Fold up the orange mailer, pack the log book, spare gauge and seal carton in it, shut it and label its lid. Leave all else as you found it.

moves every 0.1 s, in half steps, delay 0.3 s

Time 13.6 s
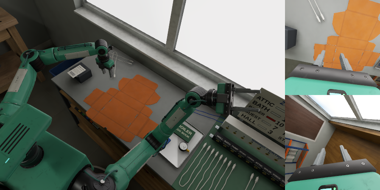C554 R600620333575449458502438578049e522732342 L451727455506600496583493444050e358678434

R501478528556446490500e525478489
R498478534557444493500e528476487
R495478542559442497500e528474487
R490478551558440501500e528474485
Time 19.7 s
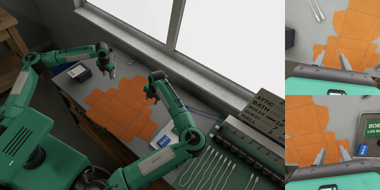C554 R521733408494600504583507444049e553674317 L451733455506600496583493444050e358684434

R498536498e497544506 L498536498e506542501
R498530498e498540504 L498528498e506538501
R498514498e498524504 L498514498e506524499
hold
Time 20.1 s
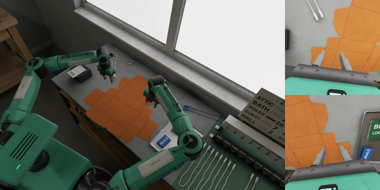C554 R521742408494600504583507444049e553683317 L451742455506600496583493444050e357693434

hold
hold
hold
R496540504 L498540500
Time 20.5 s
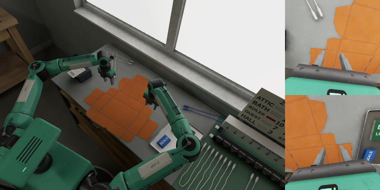C554 R521747408494600504583507444049e553688317 L451747455506600496583493444050e357698434

R491578505 L496578502
R491590507 L496592504
R491580507e496534516 L494582501e500538502
R492560503 L494562499e504526500
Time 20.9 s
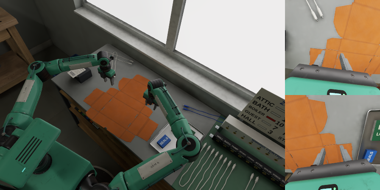C554 R521750409494600504583507444049e553690318 L451750455506600496583493444050e357700434

R494540501 L496542500
R496526500 L498528498
R498518500 L500518498
L500508498
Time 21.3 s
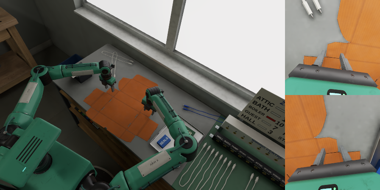C554 R519768410494600504583507444049e553698321 L450768456506600496583493444050e357708434

L500506498
hold
hold
R496506502 L503506494
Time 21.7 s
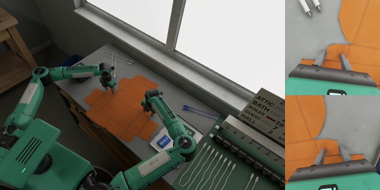C554 R519771411495600504583507444050e552700322 L450772456506600497583493444050e357710434

R492506503 L507504493
R489504505 L509504491
R487504507 L511502489
R487498507498498498500 L509496491502500502500
R492492503495498491500 L507490495507500509500
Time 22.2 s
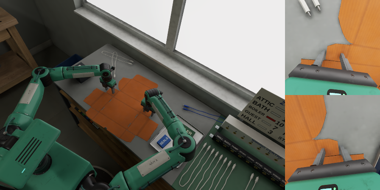C554 R519771411495600503582506444051e552700322 L450772456505600497583494444052e357710434

R492488503491500487500 L507486495509500513500
R492484503491500487500 L507484491509500513500
R490480503 L507480491
R488476503502498502500e495488505 L509476489498502496500
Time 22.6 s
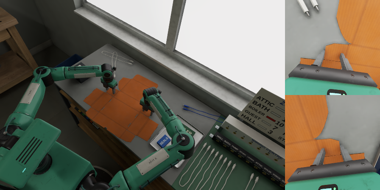C554 R518771412499600501583501444051e550699325 L451771455500600500583500444052e360709434

R485470506507498509500e503490494 L512470487493502489500
R481466510510500515500e507500489 L516466486490500485500
R477464511512500520500e510506485 L520464484488500480500
R474466513514500520500e507502489 L522466482486500480500
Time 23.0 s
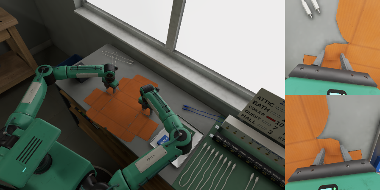C554 R517768412505600497583494444052e548695328 L452768455495600504583507444053e363706434

R481480510e502502496 L518480486489500487500
R487496505503498506500
hold
hold
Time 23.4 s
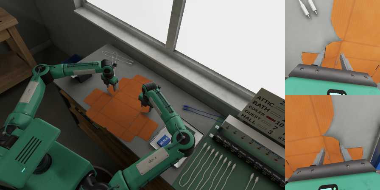C554 R514760414494600504582507444052e550694324 L455760453506600496583493445052e360705434

R481490510509500513500 L518488484491502487500
R465478520516500522500 L533476476486502478500
R457478527517500526500 L542478469483500474500
R450486530515500526500 L546484465483500476500
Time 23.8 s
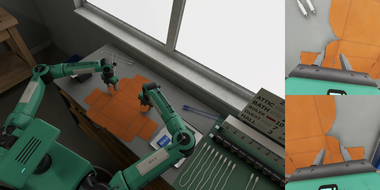C554 R514759414493600505583509444051e550694324 L456759452507600495583491445052e360705434

R450498530514500522500 L546498465484500478500
R452510529512500520500 L544508467486500482500e512526497
R459520525510500517500 L538518470488500484500e512524499
R467528520509500513500 L531526475489500487500
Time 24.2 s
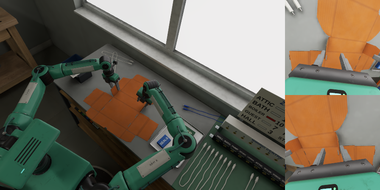C554 R506752419478596516580528446049e551696323 L463753447523596485580473446050e360707434

R480536512505500509500e497528506 L518534486
R487528505 L509528491498500496500
R492534497 L503534492
R496536500 L500538496
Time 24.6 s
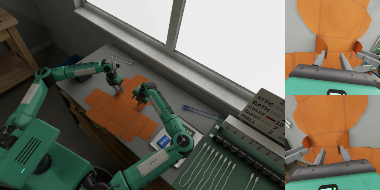C554 R497755425467592522576540449049e550702326 L472756441533591477576459449050e362712434

R498532500 L500532498
R498524500 L498524500
R498512498 L498512500
R500500496 L498500500
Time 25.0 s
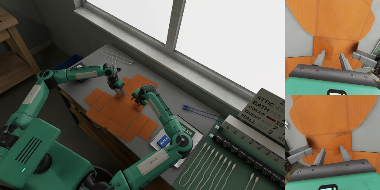C554 R496763426465591524575542449049e550705326 L473763440535591476575458449050e363717434

R502478496 L496478500
R505458495 L494456501
R509454491496500496500e498468502 L489452505504500504500
R513460489493500489500e495466505 L485460508507500509500e508464503
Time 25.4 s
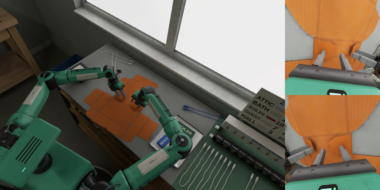C554 R496766426465591524575542449049e550707326 L473766440535591476575458450050e362718433

R520470486491500487500e496472504 L478470514509500513500
R527482479491500487500 L470482517510500515500
R533490474490500485500 L463492522510500515500
R532496468490500485500 L457496519510500515500
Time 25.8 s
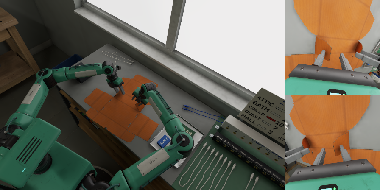C554 R498757425469593521577538448049e550701326 L471758442532592479577462448050e362712434

R511498443491500487500 L443498487507500511500
R484500416495500491500 L429498453505500509500
R469500404495500491500e521488456 L421500436505500509500
R469502404495500491500e519484456 L421504434505500507500
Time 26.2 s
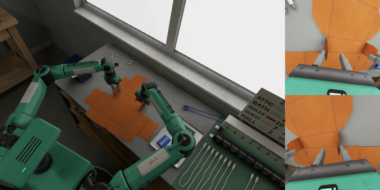C554 R505755419479597514580526446049e551696324 L463755446521597486580475446050e360707434

R471506404495500493500e517490458 L423508436505500507500
R471508406493500493500e514496463 L423510436503500508500
R469508406493500493500e512496467 L423510435503500508500
R469510404495500493500e510494467 L423508436505500509500
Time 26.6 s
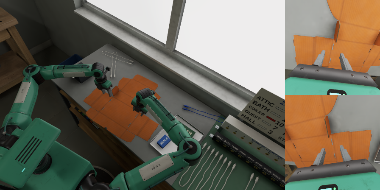C554 R500755400486598511582518445049e556693314 L447756434515598491582482445050e345706434

R469508404495500493500e510494467 L423508436505502509500
R472506412495500493500e507496475 L429508439503502508500e453494486
R484504446e501498488 L456504463
hold
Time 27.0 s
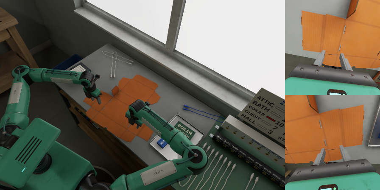C554 R494758379491599507582511444049e559691305 L430758421510599495583489445050e332705431

R500500500 L500502498
hold
R498498498
hold
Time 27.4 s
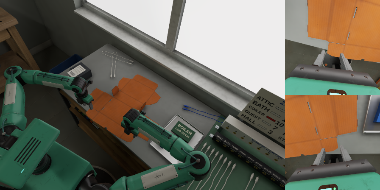C554 R490759366495600505582507444049e560691300 L420759413506600496582493444050e325704429

hold
hold
R496530498498500500500 L500528496
R494558497 L501558494502498500500
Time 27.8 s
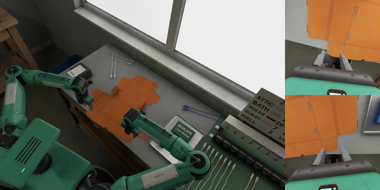C554 R490759367494600505583507444049e560691300 L420759413506600496582493444050e325704429

R496556498500498500500 L501556494
R498538498 L500536496
R498524498 L498522496
R496516500 L500516496
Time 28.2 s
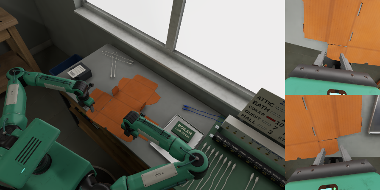C554 R489767367494600503583507444049e560694302 L420768412506600496583493445050e325708430

R494508501 L505508495
R492506503 L507504493
R489504507 L511504491
R487502507500500502500 L511502491
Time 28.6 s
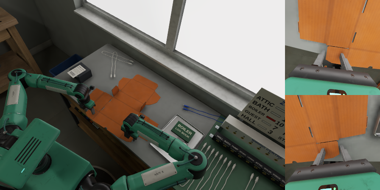C554 R489772366495600504583506445051e560697304 L420772412505600497583494445051e326711430

R491498505496500498500 L509496493502500502500
R494490503495500491500 L507490495505500509500
R492488503493500487500e481476540 L507486493509500511500
R492486503491500487500 L507484493509500511500
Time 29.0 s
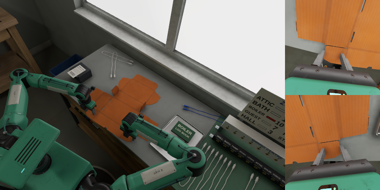C554 R488772367496600502583504444050e559697306 L422772411504600498583496445053e328711430

R489480505 L507482491
R489476505502500502500 L509478491498500498500e508486503
R487472507507500511500 L511472489493502489500
R483468510512500518500 L516468486490502483500
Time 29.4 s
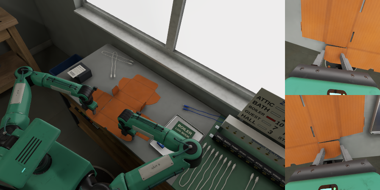C554 R488769368506600495583492444052e556693313 L422769411494600504583508445053e335708432

R478464514514500520500 L520466482486500480500
R474466515514500520507 L522466481486500480507
R480480512511500513500 L518480486489500487500
L509496491495500493500
